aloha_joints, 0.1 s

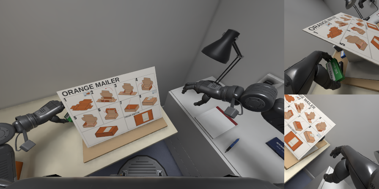R joints -2 72 4 133 76 -47 1, 379 -239 1055, 26 22 -94, 72 60 34, 64, tips 15 7 124, 23 86 125, 6 87 126, -10 41 66, -21 39 60. L joints -19 27 44 129 82 -73 -41, 326 355 997, 42 -20 -89, -74 50 -46, 75, tips 15 -1 124, 24 -91 126, 7 -91 126, -10 -42 56, -22 -42 51. Torso joints 358. Base. Camera 69 0 1445, 64 0 -77, 0 -100 0
[-0.335, 0.464, 0.762, 2.247, 1.429, -1.279, -0.720, 0.79, 0.015, -0.001, 0.124, 0.024, -0.091, 0.126, 0.007, -0.091, 0.126, -0.010, -0.042, 0.056, -0.022, -0.042, 0.051, -0.035, 1.251, 0.069, 2.327, 1.334, -0.813, 0.024, 0.67, 0.015, 0.007, 0.124, 0.023, 0.086, 0.125, 0.006, 0.087, 0.126, -0.010, 0.041, 0.066, -0.021, 0.039, 0.060, 0.358, 0.000, 0.000, 0.000]

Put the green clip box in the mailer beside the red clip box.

[-0.470, 0.394, 0.952, 2.339, 1.506, -1.340, -0.673, 0.63, 0.016, -0.016, 0.125, 0.023, -0.086, 0.126, 0.007, -0.082, 0.125, -0.011, -0.042, 0.056, -0.021, -0.041, 0.052, -0.036, 1.250, 0.069, 2.328, 1.332, -0.813, 0.024, 0.67, 0.015, 0.007, 0.124, 0.023, 0.086, 0.125, 0.006, 0.087, 0.126, -0.010, 0.041, 0.065, -0.021, 0.039, 0.060, 0.358, 0.000, 0.000, 0.000]
